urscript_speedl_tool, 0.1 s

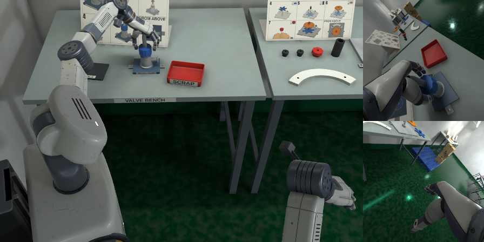R 349 810 457, 0 100 0, 93 0 36, 96, tips 15 -12 123, 21 106 124, 4 106 125, -13 107 122, -28 104 102. L -155 934 1286, 1 100 0, -100 1 2, 63, tips 15 -8 125, 24 -86 126, 6 -86 125, -10 -40 66, -21 -39 59. Base. Camera 1046, 0 74 67, 100 0 0

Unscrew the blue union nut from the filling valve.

speedl(in_tool([0.000, 0.000, 0.000, 0.00, 0.00, 0.00]), a=5) # right
rq_move(0) # right
set_thumb([0.000, 0.000, 0.000]) # right
set_index([0.000, 0.000, 0.000]) # right
set_middle([0.000, 0.000, 0.000]) # right
set_ring([0.000, 0.000, 0.000]) # right
set_little([0.000, 0.000, 0.000]) # right
speedl(in_tool([0.000, 0.000, 0.000, 0.01, -0.02, 0.02]), a=5) # left
rq_move(86) # left
set_thumb([0.000, 0.000, 0.000]) # left
set_index([0.000, 0.000, 0.000]) # left
set_middle([0.000, 0.000, 0.000]) # left
set_ring([0.000, 0.000, 0.000]) # left
set_little([0.000, 0.000, 0.000]) # left
set_base([0.000, 0.000, 0.00])
